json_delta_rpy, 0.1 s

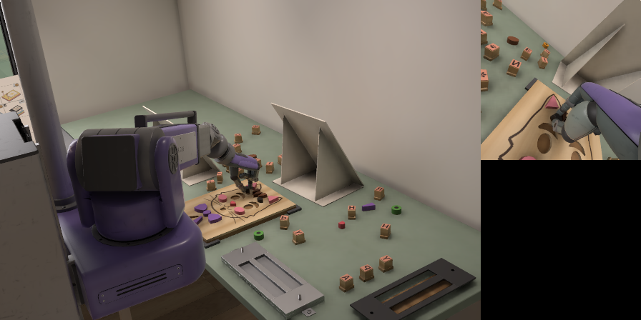R 506 481 40, 2 0 -100, 100 1 2, 0, tips 16 38 122, 16 60 122, 7 33 70, -8 29 64, -17 31 56. Base. Camera -182 -1002 883, 38 83 -42, 89 -45 -9

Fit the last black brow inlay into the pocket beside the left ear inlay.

{"arm": {"position": {"x": 0.1, "y": -0.3, "z": -0.5}, "rotation": {"roll": -0.2, "pitch": -0.2, "yaw": 0.0}}}
